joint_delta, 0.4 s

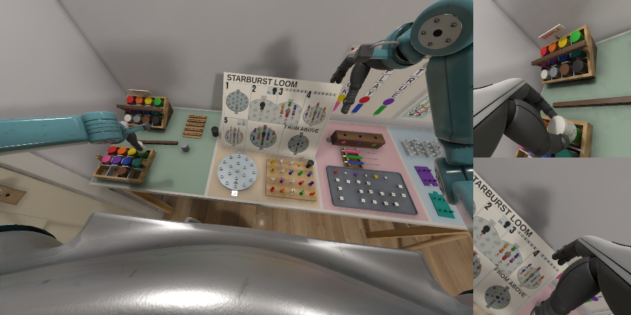R joints 60 37 -31 119 43 -110 44, 495 -222 331, 0 0 -100, 100 0 0, 96, tips 15 -12 123, 21 106 124, 4 106 125. L joints 82 76 -109 120 32 -72 108, 412 420 112, 0 0 -100, -71 -71 1, 18, tips 15 -23 124, 15 -67 125, 7 -44 66. Torso joints 365. Base. Camera 115 8 604, 49 6 -87, 11 -99 0

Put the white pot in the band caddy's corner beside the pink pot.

R500500499499500500499500t500500500 L472658503480477645406486t501494499i501506499m500500499
